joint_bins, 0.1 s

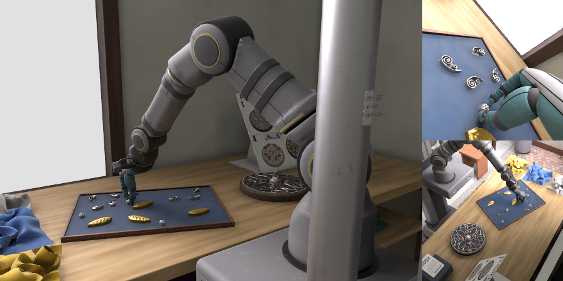R joints -31 41 -19 96 0 8 21, 588 128 22, 2 0 -100, 100 0 2, 3, tips 13 28 104, 14 50 106, 5 37 60. Torso joints 505. Base. Camera -282 471 373, 80 -56 -21, -57 -82 0

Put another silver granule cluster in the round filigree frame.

124 123 122 130 128 133 131 0 128 128 128 128 128 128 128 128 128 128 128 128 128
